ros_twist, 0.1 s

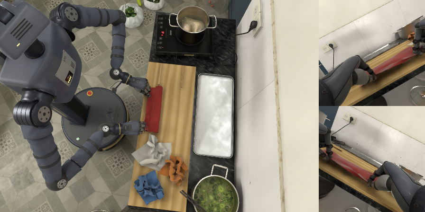R 461 -118 784, 53 29 -80, 81 10 57, 0, tips 11 41 126, 19 52 126, 7 45 63, -10 43 56, -22 42 51. L 457 58 786, 55 -25 -80, -82 4 -57, 0, tips 15 -41 126, 16 -53 126, 7 -45 63, -10 -43 56, -22 -42 51. Base. Camera 577 -389 2007, -4 30 -95, 99 14 1

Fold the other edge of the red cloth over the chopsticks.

right_twist: {linear: {x: 0.003, y: -0.002, z: -0.007}, angular: {x: 0.00, y: 0.00, z: 0.00}}
right_gripper: {position: 0.000}
right_thumb: {thumb_x: 0.000, thumb_y: 0.000, thumb_z: 0.000}
right_index: {index_x: 0.000, index_y: 0.000, index_z: 0.000}
right_middle: {middle_x: 0.000, middle_y: 0.000, middle_z: 0.000}
right_ring: {ring_x: 0.000, ring_y: 0.000, ring_z: 0.000}
right_little: {little_x: 0.000, little_y: 0.000, little_z: 0.000}
left_twist: {linear: {x: 0.000, y: 0.000, z: 0.000}, angular: {x: 0.00, y: 0.00, z: 0.00}}
left_gripper: {position: 0.000}
left_thumb: {thumb_x: 0.000, thumb_y: 0.000, thumb_z: 0.000}
left_index: {index_x: 0.000, index_y: 0.000, index_z: 0.000}
left_middle: {middle_x: 0.000, middle_y: 0.000, middle_z: 0.000}
left_ring: {ring_x: 0.000, ring_y: 0.000, ring_z: 0.000}
left_little: {little_x: 0.000, little_y: 0.000, little_z: 0.000}
cmd_vel: {linear: {x: 0.000, y: 0.000}, angular: {z: 0.00}}
